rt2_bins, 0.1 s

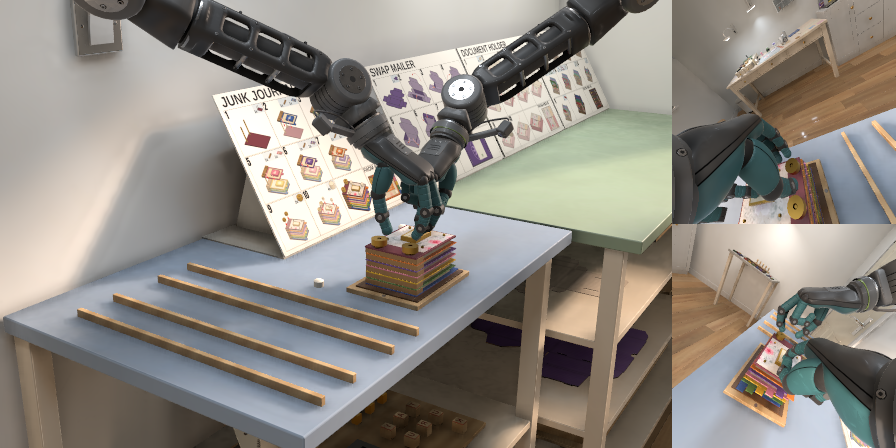R 182 -133 77, -5 15 -99, -25 95 16, 0, tips 33 78 95, 29 110 121, 5 40 64, -10 38 59. L 118 -10 111, 0 1 -100, 86 52 0, 31, tips 16 -24 124, 24 -69 125, 6 -70 125, -11 -42 61. Base. Camera -704 787 496, 74 -60 -32, -63 -78 0

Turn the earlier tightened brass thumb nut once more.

0 128 128 128 128 128 128 255 128 128 128 128 128 128 128 128 128 128 128 128 132 129 129 128 128 142 173 128 128 128 128 128 128 128 128 128 128 128 128 128 128 128
